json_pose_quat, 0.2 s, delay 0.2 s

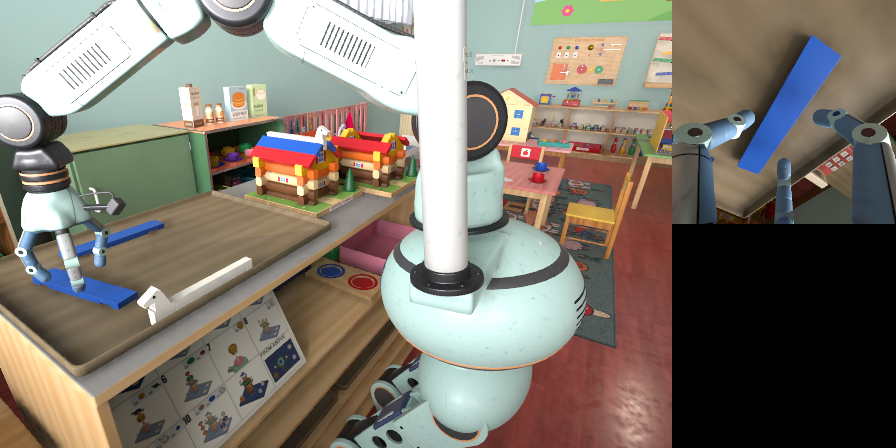R 458 414 866, 0 0 -100, -21 98 0, 75, tips 0 -45 146, 39 22 146, -39 23 146. Base. Camera -214 633 1197, 51 -77 -40, -83 -55 1
{"arm": {"position": [0.458, 0.414, 0.866], "rotation": [0.000, -0.103, 0.995, 0.002], "gripper": 0.075, "thumb": [0.000, -0.045, 0.146], "index": [0.039, 0.022, 0.146], "middle": [-0.039, 0.023, 0.146]}, "base": [0.000, 0.000, 0.000]}

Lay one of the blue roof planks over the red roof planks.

{"arm": {"position": [0.460, 0.414, 0.849]}}
